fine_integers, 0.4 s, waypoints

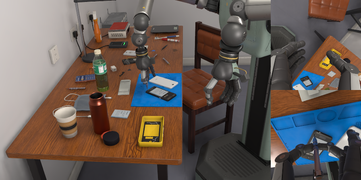R 504 -218 66, -8 6 -100, -62 -79 0, 5, tips 0 -13 129, 23 81 144, 0 10 131, -23 81 144. L 472 291 216, 18 0 -98, 98 -2 18, 52, tips 0 36 145, 23 -34 146, 0 -34 146, -23 -34 146. Base. Camera 1056 971 770, -33 -80 -49, -90 42 -8
50395,-21791,6571,-29399,10111,1448,489,0,-1274,12897,2303,8099,14428,0,985,13088,-2303,8099,14428,47228,29101,21632,21436,21123,2027,5249,0,3591,14520,2303,-3420,14641,0,-3428,14648,-2303,-3447,14625,0,0,0

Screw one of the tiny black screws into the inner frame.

50791,-22012,6717,-31328,-3502,1547,0,0,827,11194,2303,8152,14386,0,-2313,9889,-2303,8152,14387,47225,29128,21610,21434,21123,2017,5233,0,3600,14512,2303,-3430,14634,0,-3405,14656,-2303,-3428,14670,11,-3,0
